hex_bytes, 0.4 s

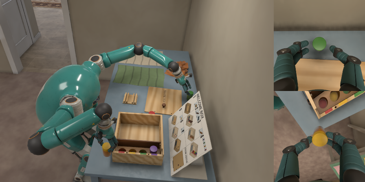R -115 891 663, 0 100 0, 88 0 -48, 34, tips 0 -26 145, 12 25 147, -12 25 147. L 416 1008 1254, 57 82 -8, -14 0 -99, 57, tips 0 37 145, 12 -37 146, -12 -37 146. Base. Camera 1090, 2 63 77, 100 -4 0

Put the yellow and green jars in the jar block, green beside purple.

800800800800800800D9A80080080080080080080080080080180D92080080080096A8008007FE80081D80280081D802800800800
